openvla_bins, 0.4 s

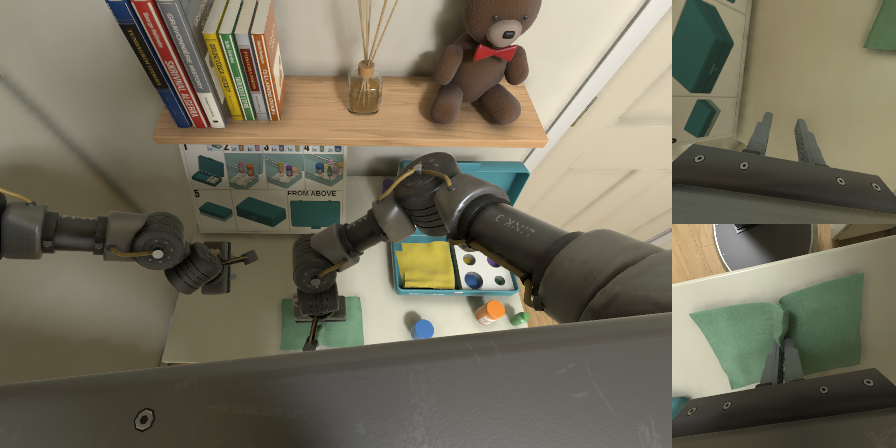R -35 236 784, 0 50 87, -100 3 -2, 4. L -258 107 782, 0 13 99, 3 99 -13, 32. Base. Head -6 60. Camera 1618, 0 -50 -87

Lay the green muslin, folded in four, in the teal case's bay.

128 97 75 128 128 128 15 128 128 128 128 128 128 75 128 128 128 128 128
